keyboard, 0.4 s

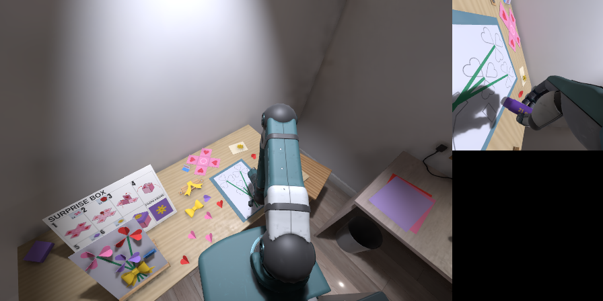R 175 873 521, 45 79 42, -51 -16 85, 19, tips 15 30 124, 20 64 125, 4 65 125. Base. Camera 962, 0 78 63, 100 0 0

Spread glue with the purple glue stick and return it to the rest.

> a66 f1 s32 i6 q23 l21 x15
